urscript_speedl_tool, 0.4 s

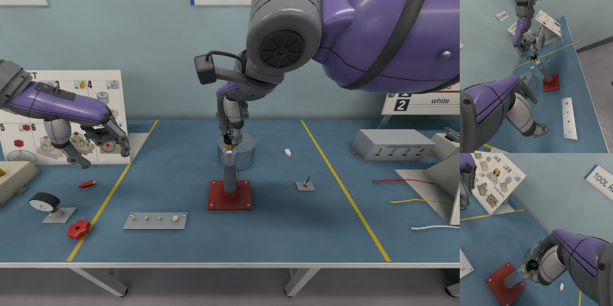R 3 208 308, 0 100 0, -34 0 94, 18, tips 14 27 124, 24 62 125, 6 59 126, -10 43 56. L -235 217 249, -1 100 0, -87 0 -49, 32, tips 15 -14 124, 15 -79 126, 6 -44 74, -10 -40 65. Base. Head 0 40. Camera 420, 0 64 77, 100 0 0

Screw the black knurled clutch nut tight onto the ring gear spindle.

speedl(in_tool([0.051, 0.027, -0.002, 0.00, 0.00, 0.00]), a=5) # right
rq_move(196) # right
set_thumb([-0.005, -0.019, 0.002]) # right
set_index([0.002, 0.015, 0.002]) # right
set_middle([0.000, 0.018, 0.002]) # right
set_ring([0.000, 0.000, 0.000]) # right
speedl(in_tool([0.000, 0.000, 0.000, 0.00, 0.00, 0.00]), a=5) # left
rq_move(170) # left
set_thumb([0.000, 0.000, 0.000]) # left
set_index([0.000, 0.000, 0.000]) # left
set_middle([0.000, 0.000, 0.000]) # left
set_ring([0.000, 0.000, 0.000]) # left
set_base([0.000, 0.000, 0.000])
set_head([0.00, 0.00])
